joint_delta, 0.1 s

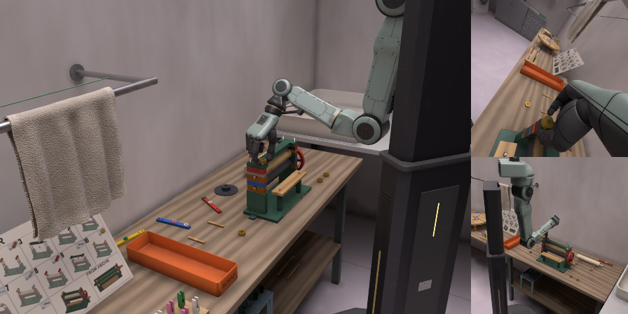R joints -35 2 109 36 -98 -67, 332 328 239, 0 0 -100, -37 93 0, 21, tips 20 28 148, 20 84 150, 8 52 90, -13 48 80. Torso joints 827. Base. Camera -1038 856 866, 88 -27 -39, -31 -95 -3

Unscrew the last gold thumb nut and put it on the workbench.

R501501499501500499496t500504500i501496500m500500500r500500500 B500500500
